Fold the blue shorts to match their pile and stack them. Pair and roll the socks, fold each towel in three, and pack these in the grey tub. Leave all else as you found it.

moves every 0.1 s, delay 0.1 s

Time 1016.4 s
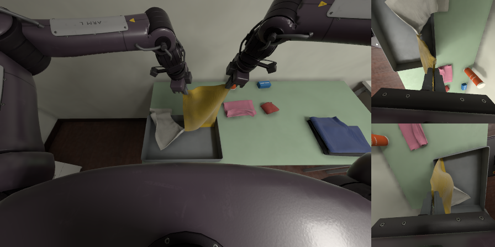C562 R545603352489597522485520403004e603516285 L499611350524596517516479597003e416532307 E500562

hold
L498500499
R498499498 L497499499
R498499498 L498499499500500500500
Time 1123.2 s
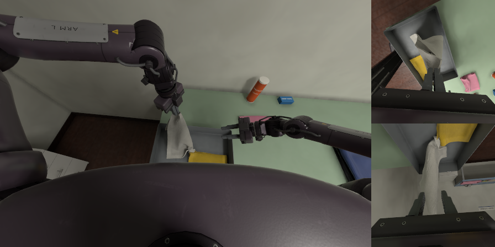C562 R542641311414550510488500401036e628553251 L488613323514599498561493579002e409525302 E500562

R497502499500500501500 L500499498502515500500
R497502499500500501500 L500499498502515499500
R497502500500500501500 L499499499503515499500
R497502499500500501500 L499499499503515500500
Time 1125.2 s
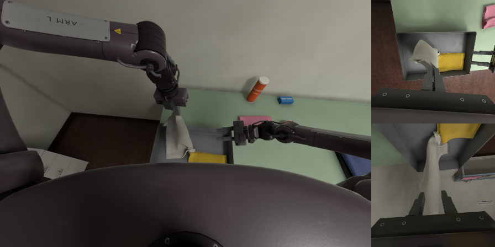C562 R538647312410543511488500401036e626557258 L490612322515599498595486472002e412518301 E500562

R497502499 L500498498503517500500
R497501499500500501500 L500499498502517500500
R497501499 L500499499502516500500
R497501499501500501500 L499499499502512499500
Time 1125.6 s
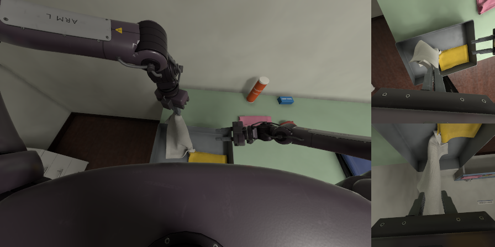C562 R537648312410542511488500401036e625558259 L490612322514599498585487449002e413517301 E500562

R498501499 L499499499501508499500
L499499499501504500500
hold
L499499498
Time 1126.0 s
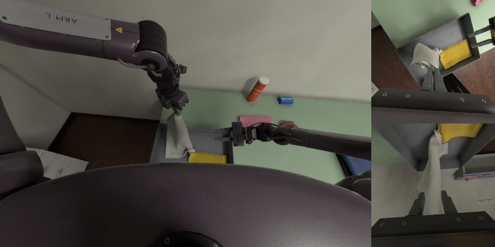C562 R537649312409541511488500401036e625559259 L490612322514599499579488440002e414516301 E500562

hold
hold
hold
hold
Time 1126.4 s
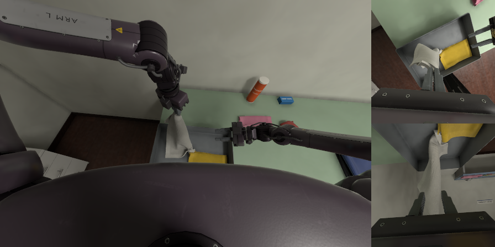C562 R537649312409541511488500401036e625559259 L490612322514599499579488440002e413516301 E500562

L498499499
hold
R499499499 L498500499500501500500
hold
hold
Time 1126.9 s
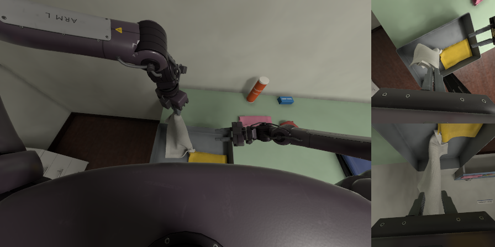C562 R537649312409541511488500401036e625559259 L490612322514599499579488439002e413516300 E500562

hold
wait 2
R500498499499500499500 L500499501500496500500
R502497498499500498500 L501499504499492500500
R504496498500500496500 L502499507499489499500e505501502
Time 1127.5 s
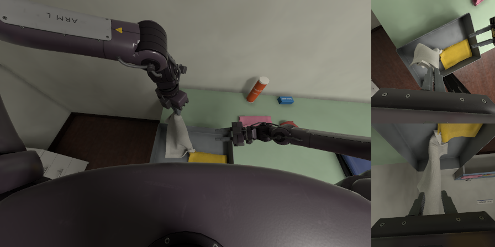C562 R537649312410542511488500401036e625558258 L490612323514599499581488443002e414517301 E500562

R505496498500499495500 L503500508499486499500
R505495499499499495500 L503500509499484499500
R505495499499500495500 L503500510499484499500
R506495498499500495500 L504500510499484500500
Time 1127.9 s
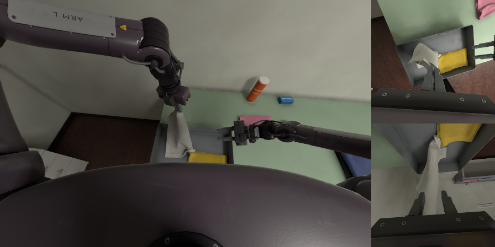C562 R540647312413548510488499401036e626556255 L492612327515599500591486462002e415518302 E500562

R506495499499500495500 L504501510499484500500
R506495499499500495500 L505501509498484499500
R507495499500500494500 L505501509498484498500
R507496498500500494500 L505501510499484499500
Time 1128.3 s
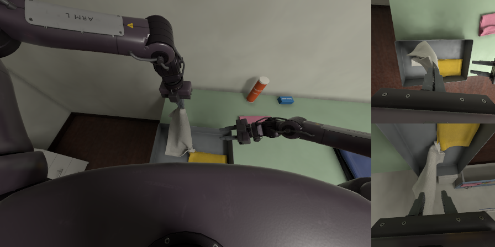C562 R543645312417555510488499401036e627553252 L494613332516599501598484486002e417521304 E500562

R506496498499500495500 L504501510499485499500
R507496499499500495500 L505501509498485499500
R507495499500499494500 L505501510498485499500
R507495499500499494500 L506502510499485499500
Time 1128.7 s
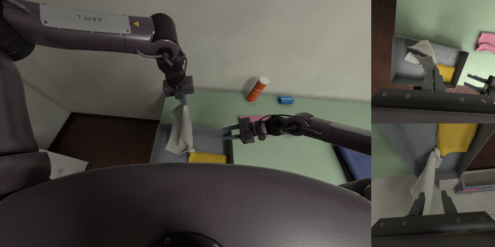C562 R546643311422562509488499401036e628552249 L497613337517599502598483509002e420523306 E500562

R508496499499500494500 L506501510499486498500e509504504
R507496499499500495500 L506501509499486498500
R507496499500500495500 L506501509499486498500
R508495499500500494500 L506502510498486499500
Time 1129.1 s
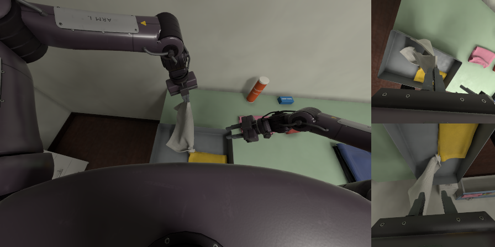C562 R550642311427568508488499401036e628551247 L500614342518598504593481531002e423525307 E500562

R508495499499500494500 L506502510498486499500
R508496499499500494500 L506503509498485498500
R508496499500500494500 L507503509498484497500
R509496499500500494500 L507503510498483497500
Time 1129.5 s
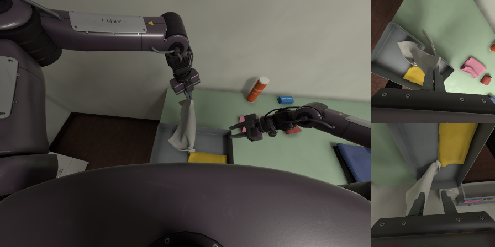C562 R554640311434574508488500401036e628550245 L503616347519598505584481551002e426529309 E500562

R509496499500500494500 L507503510498482497500
R509496500500500494500 L507503510498482497500
R510496500500500494500 L508504510498483496500
R510497500500500494500 L508505510498483496500
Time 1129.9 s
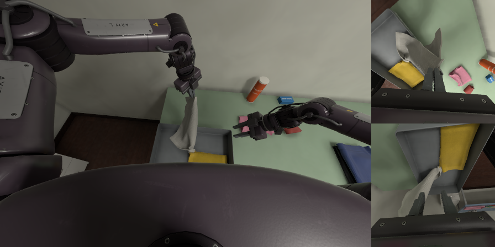C562 R559639312441580508488501401036e628550244 L507618352522597507566480572002e429533311 E500562

R510496500500500494500 L509505510498483496500
R510496500500500493500 L510505509498484496500
R510496500500500493500 L510505509499485496500e511509503
R511496500500500493500 L510505510499487495500e509507502
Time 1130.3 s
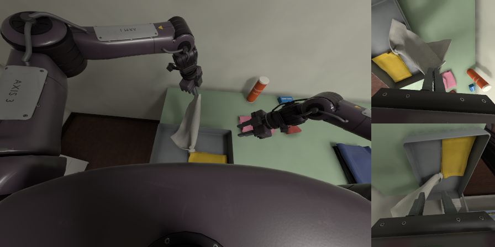C562 R564638312449585508488502401036e628549243 L512621357525596510545479587002e432538312 E500562

R511496500500500493500 L510506511499488495500
R511497501500500493500 L510507510499490496500
R511497502500500493500 L512507510500493496500
R512497502500500493500 L513508510501494496500
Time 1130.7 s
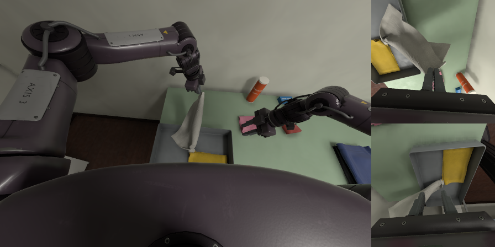C562 R569636313458590508488503401036e628549244 L517624362530595513529478593002e436542313 E500562

R513497502500501492500 L513509510501494496500
R513497503500501492500 L515510511501495496500
R513497503500500492500 L516512511501496496500
R513496505500500492500 L517513510501496496500
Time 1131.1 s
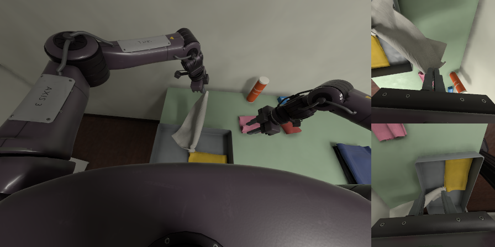C562 R575635315468595508488504401036e628549245 L524629367534593516520476595002e442547313 E500562

R514496505500500491500 L518514511501496496500
R514497505500500491500 L518515511502497496500
R514498505500501492500 L518515510502498496500
R511498504500501493500 L514512507502498496500
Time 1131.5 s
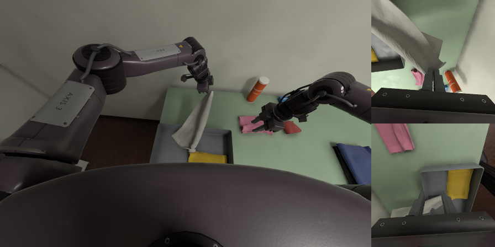C562 R582634317481598508488506401036e628548248 L532636372538590519514474596002e451553312 E500562

R507498502500500495500e499496509 L509507505
R503498500 L503502502
hold
hold
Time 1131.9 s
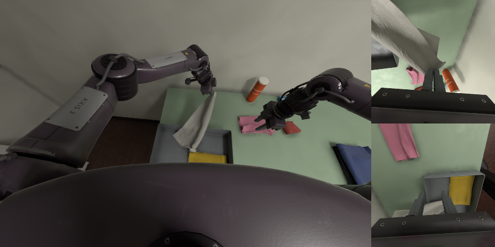C562 R585635319486599508488506401036e627548250 L536640375540589521512473595002e454556311 E500562

hold
hold
hold
L499499498
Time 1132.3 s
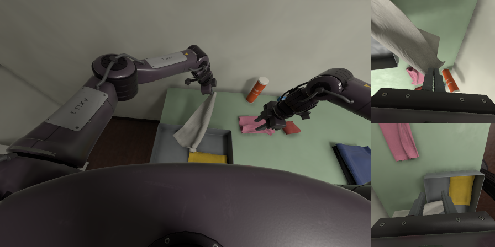C562 R585635319486599508488506401036e628548250 L536639375540589521512473595002e454556311 E500562

hold
hold
hold
hold
